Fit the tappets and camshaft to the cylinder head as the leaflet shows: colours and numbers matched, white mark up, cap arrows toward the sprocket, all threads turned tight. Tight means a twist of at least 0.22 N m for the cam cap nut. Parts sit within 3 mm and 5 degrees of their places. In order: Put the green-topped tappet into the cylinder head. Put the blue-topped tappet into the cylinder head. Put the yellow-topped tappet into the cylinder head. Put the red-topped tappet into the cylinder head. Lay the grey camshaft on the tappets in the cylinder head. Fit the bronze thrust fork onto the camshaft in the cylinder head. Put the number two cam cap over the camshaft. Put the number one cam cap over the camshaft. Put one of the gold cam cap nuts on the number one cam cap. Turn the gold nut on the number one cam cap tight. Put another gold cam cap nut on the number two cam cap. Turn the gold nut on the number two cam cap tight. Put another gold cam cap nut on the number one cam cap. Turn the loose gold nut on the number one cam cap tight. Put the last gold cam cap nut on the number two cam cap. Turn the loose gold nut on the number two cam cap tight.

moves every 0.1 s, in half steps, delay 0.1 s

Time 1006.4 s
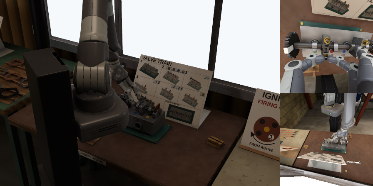C531 R473732631514599492586483452006t500483658i530595676m500512660r470595676e458577591

hold
hold
R503500499500500500500i500499500m500493496
R503502499500494500500t500502499m500497499
R503502499500454500500t500499500i500501500m500501500
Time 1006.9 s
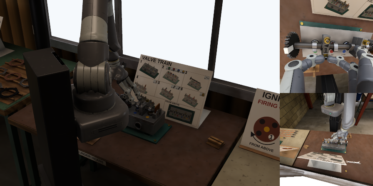C531 R473732631515599492587483453006t500483658i530594676m500512660r470595676e458577591

R501502498500412500500t500498500i500501500m500502500
R501502498500392500500t500496500m500504500
R501500498500388500500t500496500m500504500
R501500498502388501500
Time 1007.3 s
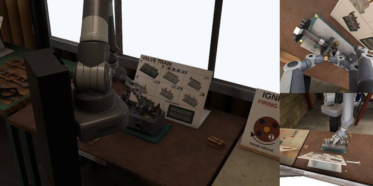C531 R473732631516599506592483536013t500479658i530596676m500516660r470595676e460574588

R500500500502388501500t500499500i500509495m500503500r500510495
R499500497500388500500t500501500i500517490r500519489
R498500499500390500500i500522486r500520488
R500500500502404501500i500518488r500518488e579500484
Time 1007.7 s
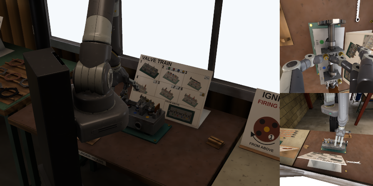C531 R473733631506599516534483593015t500479658i530614665m500518660r470614665e470572584

R503500499502418501500i500513491r500511492
R503500499502430501500i500507494r500508494
R500500500499460502500i500503497
R500500500i500503497r500503498
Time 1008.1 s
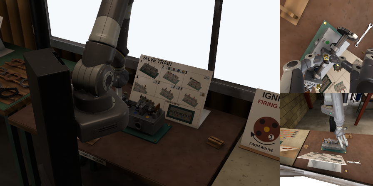C531 R473732631499599517493483598015t500480658i530620661m500518660r470624658e485574581

Ri500503497
hold
Ri500503497
Rt500501500i500505496m500499500
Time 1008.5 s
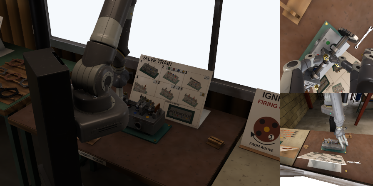C531 R473732631499599517494483598015t500480658i530620662m500518660r470623659e486574581

R500500500502496501500t500505500m500495500
R501500503502490501500
Rt500505500m500495500
R502500501500500500500t500499500m500495500
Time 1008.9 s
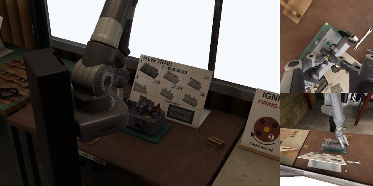C531 R473732631497598517490482598007t500483659i530623659m500513660r470623659e488574580

R501500503501504498500m500495500
R501500503501506498500t500501498i500501499m500498498
R500500500500508500500t500504498i500499501m500497498r500499501
R501502498500512500500i500496503r500497503
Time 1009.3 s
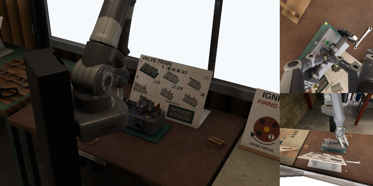C531 R473732632499598518494482598006t500482658i530622659m500512660r470623659e485574581

R500500500500530500500t500505498i500496504m500496498r500495504
R500500500498558499500t500505498i500495504m500495498r500494505
R500502500498578499500t500506497i500492506m500494497r500494505
R500500500500592500500i500492506r500493505
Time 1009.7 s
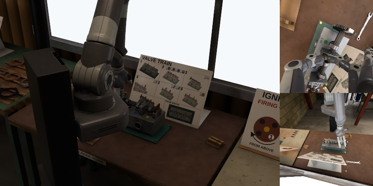C531 R473732631507599516541483590006t500483658i530614666m500512660r470616665e473572584

R502500501500602500500t500506497i500492506m500492496
R502500501500606500500i500493505r500496503
R502500501500608500500r500493504e461510515
R502502501500608500500i500498501
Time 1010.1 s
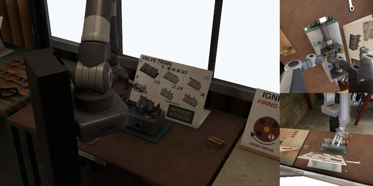C531 R473732631515599507590483541006t500483658i530607671m500512660r470610669e462573587

R502502501500608500500r500496502
R502502501498608499500i500499500r500495503
R502500501498602499500i500497502r500494503
R502500501500566500500i500495503e500510510
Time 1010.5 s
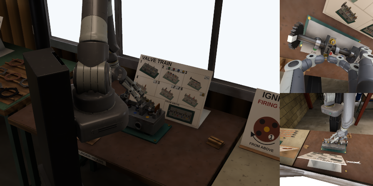C531 R473732631516599493591483463006t500483658i530605671m500512660r470602673e457576590

R503502499500524500500
Ri500498501r500496502
hold
Rt500505498i500499500m500494497r500497501
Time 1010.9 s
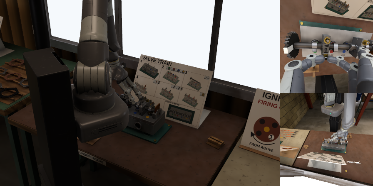C531 R473732631515599492586483453006t500483658i530602674m500512660r470597676e457577591

R503500499500500500500t500502499i500499500m500497499r500501500
R503502499500498500500t500499500i500501500m500501500r500503499
R503502499500460500500t500498500i500501500m500502500
R502502501500414500500t500496500m500504500
R501500498500392500500t500496500m500504500
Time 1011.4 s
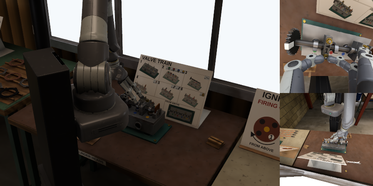C531 R473733631517599499598483492011t500480658i530602674m500514660r470599675e458576590

R499500497500388500500
R499500497502388501500t500497500
R500500500502388501500t500500501i500509494m500502500r500509494
R500500500500388500500t500501500i500512492r500517489
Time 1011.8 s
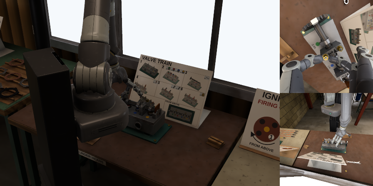C531 R473733631512599512569483570016t500478658i530606671m500517660r470603672e463573586

R501500498500390500500i500513491r500519487
R501500498500402500500i500513490r500515489
R503500499502416501500t500501500i500511491r500510492e587506482
R500500500501430503500i500509493r500506495
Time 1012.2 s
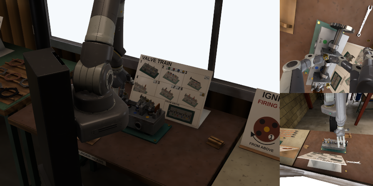C531 R473733631502598518512482598015t500479658i530619661m500518660r470620660e478573583

R502500501499458502500r500504497
R503500499500486500500
R498500499r500501499
hold
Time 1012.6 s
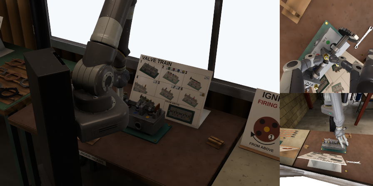C531 R473732631499598518493482598015t500479658i530625657m500518660r470624657e485574581

Rt500504500m500496500
R502500501500506500500t500505500m500495500
R499500502500510500500t500505500m500495500
R497500501500504500500t500504500m500495500
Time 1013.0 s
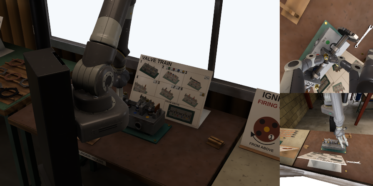C531 R473733631499598518497482598008t500483658i530624657m500514660r470624657e484574581

R499500502500498500500t500499500m500495500
Rt500501499m500498499
R499502502499502502500t500503497i500498502m500496497r500496504
R500502500499508502500i500495504r500493506
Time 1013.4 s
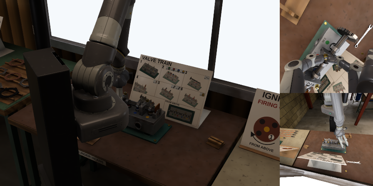C531 R473732631499599517498483598006t500483658i530624658m500512660r470623658e485574581

R500500500500518500500t500504498i500494505m500495498r500493506
R500500500501544498500i500495504r500494505
R500500500500568500500t500504498i500493505r500494505
R500500500500580500500t500505498i500492506m500494497r500493505
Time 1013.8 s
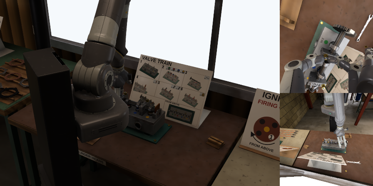C531 R473732631505599516535483592006t500483658i530616664m500512660r470615665e476573583

R500502500498586499500i500492506m500493497r500496503
R500502500498588499500t500506497i500492505m500492496r500497502
R502500501500582500500i500492505m500491496r500495503
R502500501500552500500i500493504r500494504
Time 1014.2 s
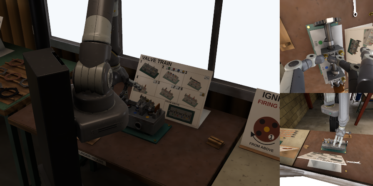C531 R473732631514599509582483554006t500483658i530606671m500512660r470609669e464573586

Ri500492504r500494504
R500502500501502498500r500494503
Ri500494503r500496502
Ri500494503r500497502
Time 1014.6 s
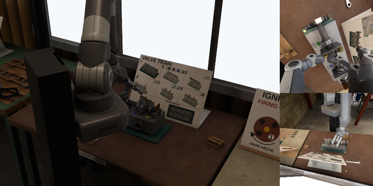C531 R473732631515598509584483551006t500483658i530599674m500512660r470603673e462573586

Rr500495502
Rr500496502
Rt500503498i500500499m500495497r500499500
R502502501500500500500t500501500i500502499m500499500r500504498
R502502501500484500500t500499500m500501500
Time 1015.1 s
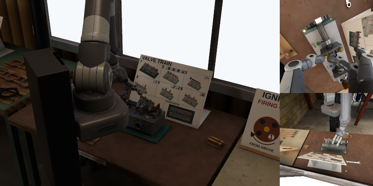C531 R473732631515598509585482550006t500482658i530595676m500512660r470600674e462573586

R500502500500446500500t500497500m500503500
R500502500500416500500t500496500m500505500
R501500498499404502500t500496500
R501500498500406500500t500496500
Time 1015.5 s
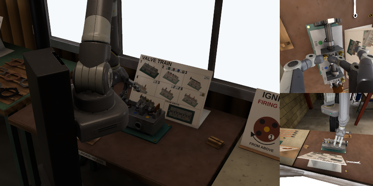C531 R473733631508599515546483587013t500479658i530597675m500516660r470602673e470572585

R502500501500414500500t500499500i500511494m500502500r500509494
R498500499500424500500t500501500i500517490r500515490
R501500498501454503500i500516490r500516489
R501500498501484503500i500515489r500513490
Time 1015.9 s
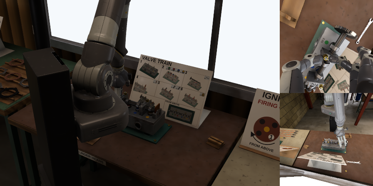C531 R473733631500598518497482598016t500478658i530609669m500517660r470613666e484574581

Rt500501500i500512491r500508493
Rr500505495
Ri500505496r500503497
hold
